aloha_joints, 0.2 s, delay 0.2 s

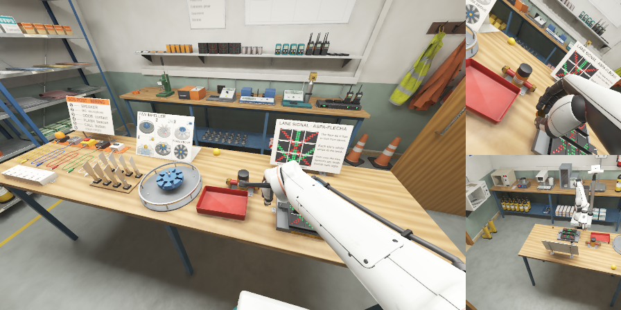R joints -22 -27 138 -34 39 27, 457 131 134, 4 2 -100, 100 1 4, 16, tips 22 48 176, 34 84 178, 9 86 178, -15 60 79, -31 60 72. Torso joints 453. Base. Camera 25 176 655, 79 18 -59, 23 -97 0
[-0.388, -0.466, 2.400, -0.586, 0.682, 0.473, 0.12, 0.022, 0.048, 0.176, 0.034, 0.084, 0.178, 0.009, 0.086, 0.178, -0.015, 0.060, 0.079, -0.031, 0.060, 0.072, 0.453, 0.000, 0.000, 0.000]

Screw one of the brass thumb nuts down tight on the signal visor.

[-0.355, -0.319, 2.327, -0.954, 0.854, 0.997, 0.01, 0.022, 0.061, 0.172, 0.033, 0.078, 0.176, 0.009, 0.078, 0.175, -0.014, 0.060, 0.079, -0.031, 0.059, 0.073, 0.453, 0.000, 0.000, 0.000]
